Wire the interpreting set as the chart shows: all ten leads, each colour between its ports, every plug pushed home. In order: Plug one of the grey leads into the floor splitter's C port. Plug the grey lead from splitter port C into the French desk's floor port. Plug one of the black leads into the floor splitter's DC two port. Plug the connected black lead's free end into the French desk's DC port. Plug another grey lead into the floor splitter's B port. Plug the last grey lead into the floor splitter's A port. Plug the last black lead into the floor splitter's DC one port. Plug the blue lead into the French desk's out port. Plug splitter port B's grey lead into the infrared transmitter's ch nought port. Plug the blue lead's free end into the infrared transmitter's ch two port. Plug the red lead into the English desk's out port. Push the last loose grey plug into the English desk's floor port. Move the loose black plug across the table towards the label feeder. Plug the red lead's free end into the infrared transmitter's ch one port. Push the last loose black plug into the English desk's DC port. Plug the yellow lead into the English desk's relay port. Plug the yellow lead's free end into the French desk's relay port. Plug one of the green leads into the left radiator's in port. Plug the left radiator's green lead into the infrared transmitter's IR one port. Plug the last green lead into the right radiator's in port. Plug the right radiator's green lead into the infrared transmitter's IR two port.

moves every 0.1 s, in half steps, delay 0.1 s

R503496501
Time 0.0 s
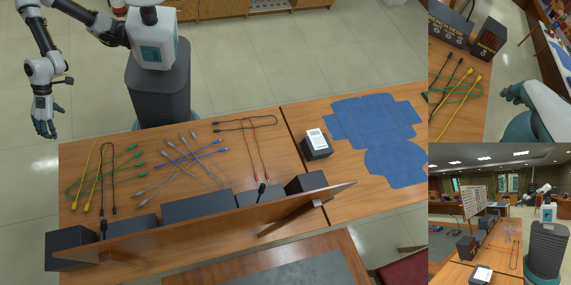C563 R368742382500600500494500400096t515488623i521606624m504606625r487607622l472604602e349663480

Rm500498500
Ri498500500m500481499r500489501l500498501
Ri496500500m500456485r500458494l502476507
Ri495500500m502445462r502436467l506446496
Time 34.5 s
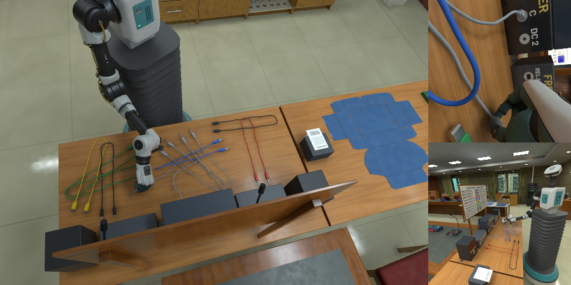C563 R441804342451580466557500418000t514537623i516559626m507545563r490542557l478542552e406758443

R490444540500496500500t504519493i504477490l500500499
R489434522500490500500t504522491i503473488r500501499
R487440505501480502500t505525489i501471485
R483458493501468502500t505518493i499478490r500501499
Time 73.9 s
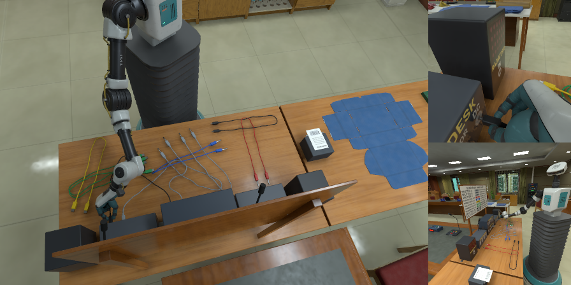C563 R417795303514579441403500477002t516535624i516559625m507545563r490543556l478542550e420741415

Rt503520492i503481492
Rt503523491i504478491
R502494499t504527488i505474488
R505494497t504529486i506471485
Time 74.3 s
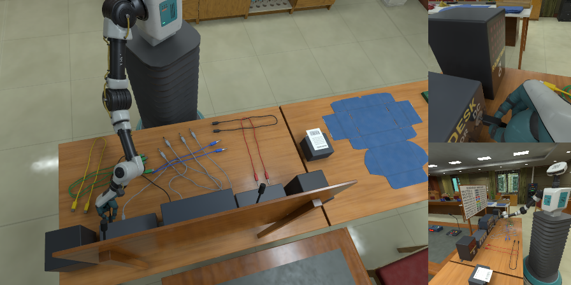C563 R417795303514579441403500477001t516536624i516559625m507545563r490543556l478542551e421741415

R509492495
R512492493
R512492489t504528487
R511494487
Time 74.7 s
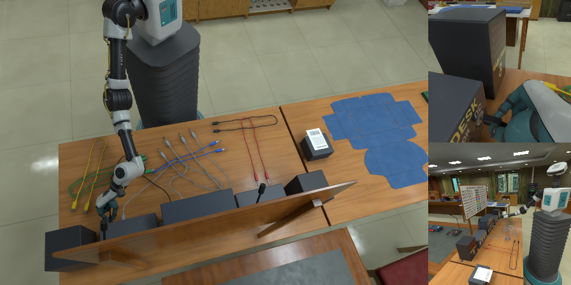C563 R418795302514580441403500477000t516537623i516559625m507545563r490543556l478541551e422740414

R510494485
R513494482
hold
hold
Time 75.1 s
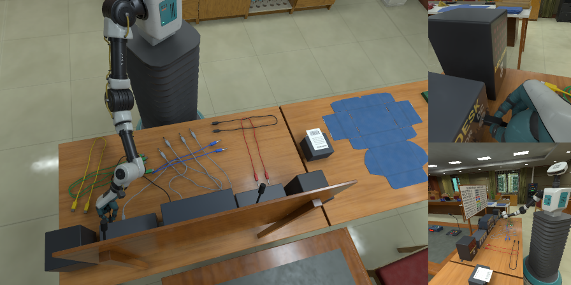C563 R418795301513580441403499478000t514537623i516559625m507545563r490543556l478541551e425739412

hold
hold
hold
R508494498
R505494504t507527487
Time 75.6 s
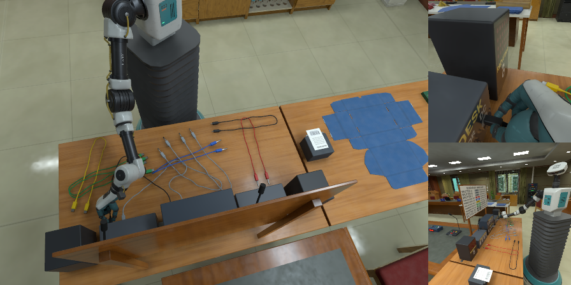C563 R418795300513580441403500478000t514537623i516560625m507545563r490543556l478541551e425739412

R502496508
R500496512
hold
hold
